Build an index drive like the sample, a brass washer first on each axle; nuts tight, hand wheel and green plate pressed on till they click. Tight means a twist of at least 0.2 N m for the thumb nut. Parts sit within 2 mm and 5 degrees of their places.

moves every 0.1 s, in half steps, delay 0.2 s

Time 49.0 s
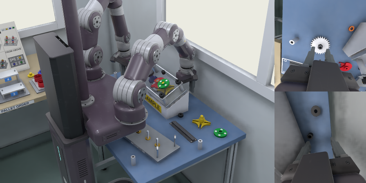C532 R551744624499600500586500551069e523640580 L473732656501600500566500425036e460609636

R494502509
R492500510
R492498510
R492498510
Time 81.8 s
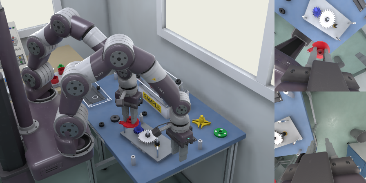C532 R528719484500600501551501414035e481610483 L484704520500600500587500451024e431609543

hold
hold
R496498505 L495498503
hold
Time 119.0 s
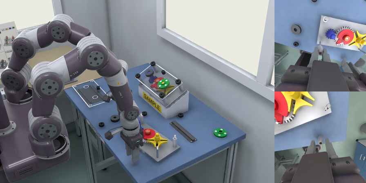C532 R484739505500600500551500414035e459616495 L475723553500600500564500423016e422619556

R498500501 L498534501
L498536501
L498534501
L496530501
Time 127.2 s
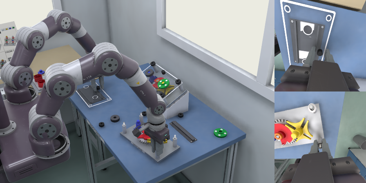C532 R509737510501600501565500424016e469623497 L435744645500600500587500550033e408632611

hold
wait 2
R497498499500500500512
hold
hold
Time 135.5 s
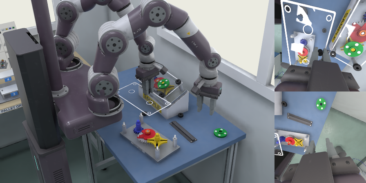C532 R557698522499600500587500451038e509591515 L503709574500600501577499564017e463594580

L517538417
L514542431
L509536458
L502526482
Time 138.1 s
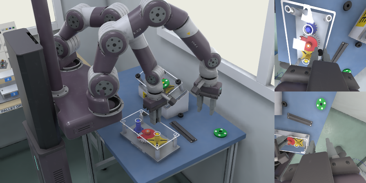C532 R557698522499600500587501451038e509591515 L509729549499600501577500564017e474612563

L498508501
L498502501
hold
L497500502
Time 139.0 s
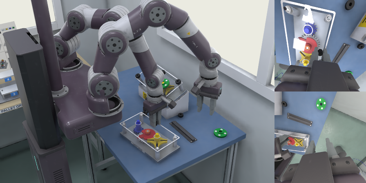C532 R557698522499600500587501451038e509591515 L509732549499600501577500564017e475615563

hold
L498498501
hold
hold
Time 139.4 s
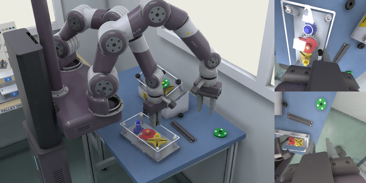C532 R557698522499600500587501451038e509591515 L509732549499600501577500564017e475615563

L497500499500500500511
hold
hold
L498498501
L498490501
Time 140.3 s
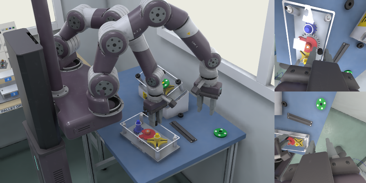C532 R557698522499600500587501451038e509591515 L509730549499600501577500564028e474614563

R489526541508478495500 L482478553504500502500
R487534554511472495500 L477480563504500502500
R483538559511468495500 L476482569504500502500
R485538560514466496500 L476484569505502504500
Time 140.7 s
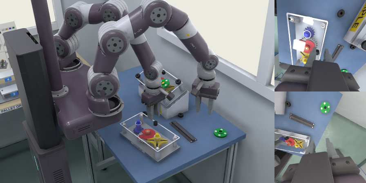C532 R556702528501600504592500460038e510592517 L507724556499600502577500564028e472608568

R483538561515466497500 L476484569505502504500
R483540561515468497500 L476486569505500504500
R483540561515468497500 L476486569505500504500
R481540563515466497500 L476486569
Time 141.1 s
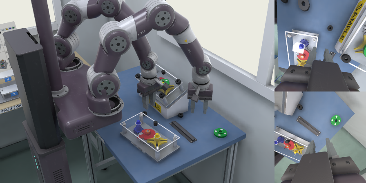C532 R553711541501599513599501484038e513597522 L502721570497600505578500563028e470603576

R481540563514466500500 L477486570506500501500
R480540561514468500500 L476484569507500503500
R480540561514468500500 L477484568505502504500
R480540561516466502500 L476486569505502504500
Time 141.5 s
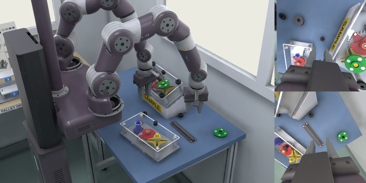C532 R550720554497597523600501510038e516606528 L497718586495600507578499563028e467599584

R481542563515466505500 L476486569507500503500
R480542561514470503500 L476484569507500503500
R481538555514472503500 L478484569
R484532541511478502500 L478486569505502504500
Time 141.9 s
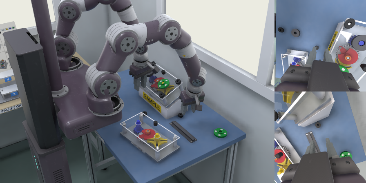C532 R546730568488594531594501534038e519617534 L492715600493599510578499562028e464596592

R488524529507486503500 L476486569
R491514515504492502500 L478486569506500501500
R496504505 L483488569506500501500
L487492571504502502503
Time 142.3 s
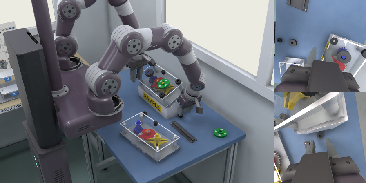C532 R542738577480592534587501550038e521626539 L487712615491599512579500562028e460593600

L492496572
L499500572
L505506573502502499500
L518514579501502497500
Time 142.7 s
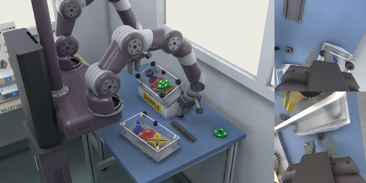C532 R542738578479591535586500551038e521627540 L485710631490599513579499561031e458593608

L532524585498502497500
L544534586496504493500
L555542581493504493500
L566548571492504491503
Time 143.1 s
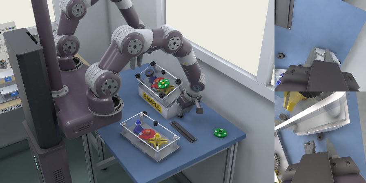C532 R542738578479591535586500551038e521627540 L488714648492599512580500560031e461599619

L574550559493504490500
L578548539493504490500
L577542519495506492500
L574534499497506492500
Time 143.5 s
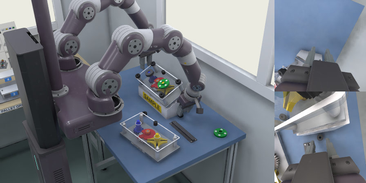C532 R542738578479591535586500551038e521627540 L502724664497600505581500558034e468614631

L567526482498504494500
L561520469499504496503
L556514458499504496500
L555512452501504497500
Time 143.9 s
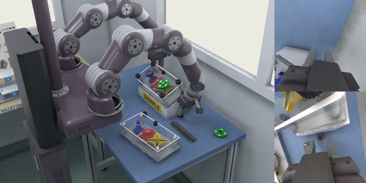C532 R542738578479591535586500551038e521627540 L518732665501600501583499555034e476628633

L553512449501504497500
L551514450501504497500
L549516451501504497500
L539516458501504497500
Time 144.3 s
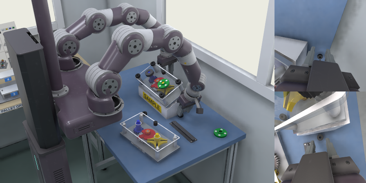C532 R542738578479591535586500551038e521627540 L530736656502600502585498553037e482635627

L526516471
L515512486
hold
hold
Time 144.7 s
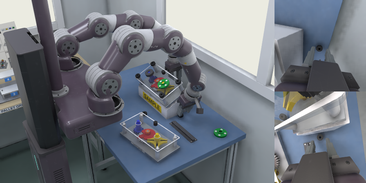C532 R542738578479591535586500551038e521627540 L540740647503600502586497551037e486641622

L496498498
hold
hold
hold
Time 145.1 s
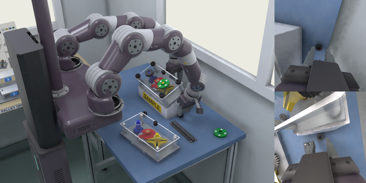C532 R542738578479591535586500551038e521627540 L540740647503600502586496551037e487642621

R497506502 L497506499
R494516506 L494514499
R492524510 L492522498
R490526511 L493528500
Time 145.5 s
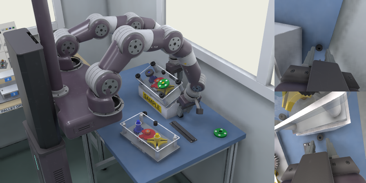C532 R542740579479591535586500551038e521628540 L540742646503600502586496551037e487643621

R491522508 L494524499
R492516505 L496516498
R495508503 L499506498
hold
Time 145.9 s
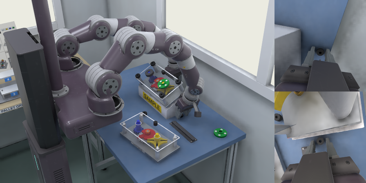C532 R541745581479591535586501551038e522632542 L539747646503600502586496551037e487647622

hold
R499498498501500497462 L497498499500500500463
hold
R497498499500500500500
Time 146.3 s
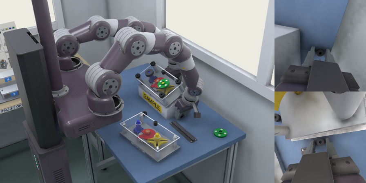C532 R540746581479591535586500551037e522633543 L539748646503600502586496551037e487648622

hold
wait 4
L498498497
hold
hold
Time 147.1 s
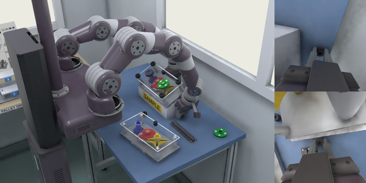C532 R540746581480591535586500551024e521633542 L539748646503600502586496551025e487648622

hold
R502488496 L498484501
R508478490500502500500 L494472506503500501500
R520470480500510500500 L484468523505500504500
R536464467500518500500 L473470539508500504500
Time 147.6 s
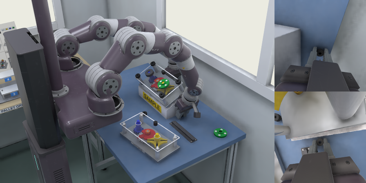C532 R541745581480591535586500551024e521633542 L539747646503600502586496551025e487647621

R552460459500526500500 L466476554509500506500
R562456452500532500500 L462484559512502507500
R565456450500534500500 L459480551512506507500
R567458449500534500500 L455466541509512506500
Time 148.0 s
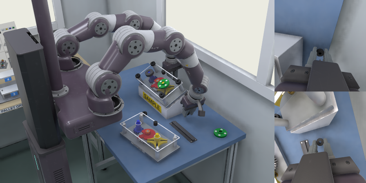C532 R549738574485591538592499539024e523627536 L534741654500600507586496551025e485641624

R567458449500534500500 L453446524507522503500
R565460450497534499500 L454428504504530502500
R559464454497530499500 L458418487499534503500
R551470462500526500500 L463418476498534504500
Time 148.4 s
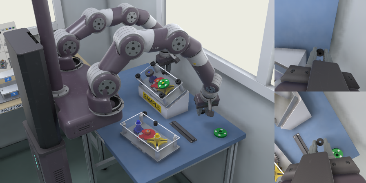C532 R564728563494591541599500514024e526621527 L525734663499599514591496541025e480631627

R536478471500520500500 L469420470495534503500
R522486483499512498500 L471420464494536502500
R510492493 L474422460494536502500
L476426456494536502500
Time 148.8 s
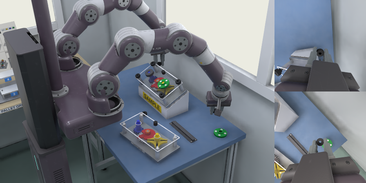C532 R575722555502591541600501494024e527619521 L518716659501599513599497516025e473612624

L479432454495536503500
R497498499 L483438449495536503500
L488446441493536504500
L492454436493536504500
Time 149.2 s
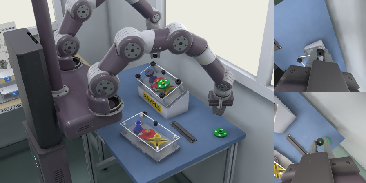C532 R577721554503592540600500492024e528618521 L513700650504599509599497489025e464598617

L499462429495536503500
L504470423495536503500
L512484413495536503500
L520496406495536503500
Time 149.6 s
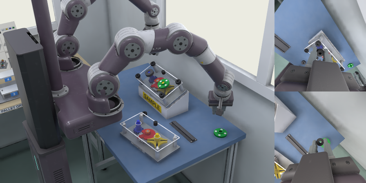C532 R577721554503592540600500492024e528618521 L512690636503600505593499463025e459590610

L526506401497536502500
L528514400496534501500
L525520407496532501500
L521520419497528502500
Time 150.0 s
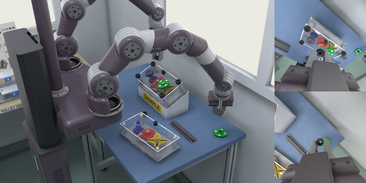C532 R577721554504592540600500492024e528618521 L516689617502600503579500439025e461589601

L514520445497520502500
L506516470497510499500
L501508487
L498502497
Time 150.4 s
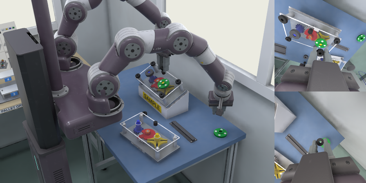C532 R577722554504592540600500492024e528618521 L521694600500600501566501425025e467593594

hold
hold
hold
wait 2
R497496502
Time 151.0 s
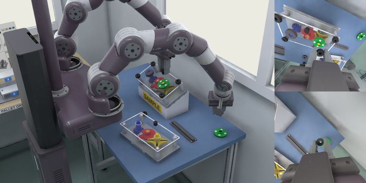C532 R577722554503592540600500492024e528618521 L522695598500600500565500424025e467593594

hold
R497498502
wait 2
B497500500
B487500500
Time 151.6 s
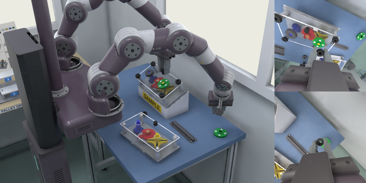C532 R577721554503592540600500492024e528618521 L522695598500600500565500424025e467593594

B474500500
B462500500
B452501500
B444501500
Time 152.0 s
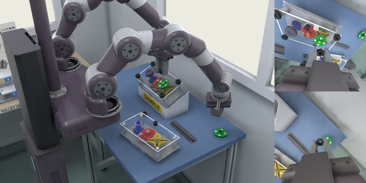C532 R573722552503592540600500492024e522618518 L518696596500600500565500424025e462593590

B440500500
B440500500
L501500502 B443501500
B449500500
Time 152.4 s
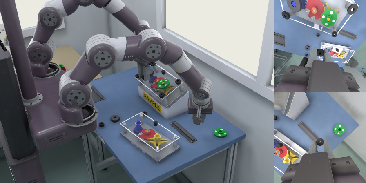C532 R551721539504591540600500492024e502618506 L496695583500600500565500424025e442593579

B459500500
B470500500
B483500500
hold
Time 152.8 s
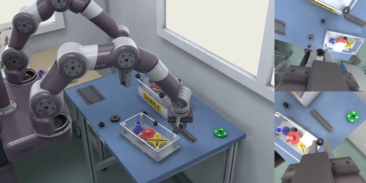C532 R531721528504591540600499492024e483619495 L476695572501600500565500424025e423594568

hold
hold
hold
hold
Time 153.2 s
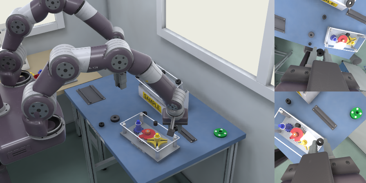C532 R528722526504592540600500492024e479618493 L473695570500600500565500424025e419593565

R496496501 L502506499
R502498503 L517522501
L536542500
L549558499
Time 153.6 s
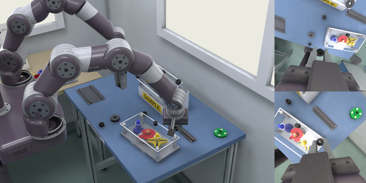C532 R528721526504591540600500492024e479618493 L474696570500600500565500424025e420594565

L554568498
L555572497
L550570496
R497498502 L541562497
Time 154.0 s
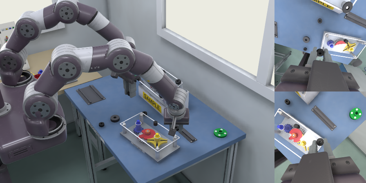C532 R529722526504592540600500492024e479619493 L484708570499600500565500424025e430606566

L526544500
L513526501
L503512501
hold
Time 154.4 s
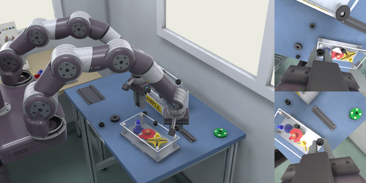C532 R529722526504592540600500492024e479619493 L493722569500600500565500424025e439621565

L498498501
hold
hold
hold
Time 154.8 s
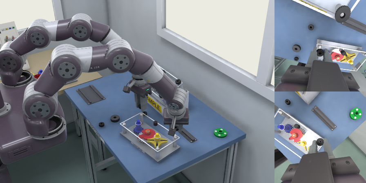C532 R529722526504591540600500492024e479619493 L494723569500600500565500424025e439622565

hold
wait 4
R495510496 L494510499498500501500
R493522493499500498500 L493522497
R494524494 L493526497497500499500
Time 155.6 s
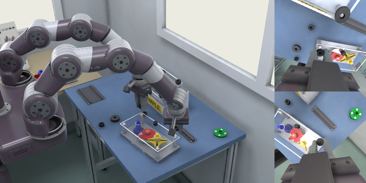C532 R529722526504592540600500492024e479619493 L494724569500600500565500424025e439622565

R494522499 L494524499
R496518501 L496518501
R498512501 L498512501
L498506501
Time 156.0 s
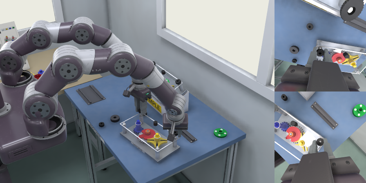C532 R528728525504592540600499492024e480622493 L493730569500600498565499424025e440626566

hold
R497498499
hold
R497498499499500498512
hold
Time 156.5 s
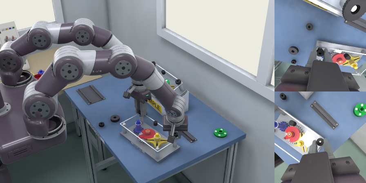C532 R528729525504592540600499492024e481624493 L493731569500600498565499424024e441627566

hold
hold
R497498502
R497498502496500501500
R498498501491500501500
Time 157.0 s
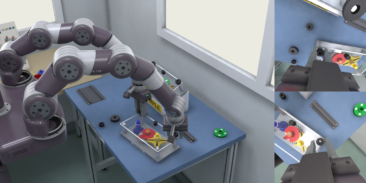C532 R528729525504592540600499492036e481623493 L493731569500600498565499424024e441627566

R498500501489500502500
R498500504487500502500
R498498504484498501500
R497498502484500501500
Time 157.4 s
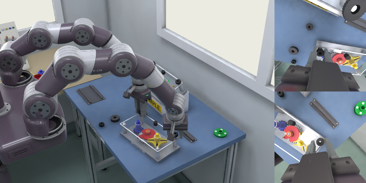C532 R528729525503594535600500492036e481623495 L493731569500600498565499424024e441627566

R497498502487500502500
R498500501487500502500
R498500501484500501500
R498498504484500501500
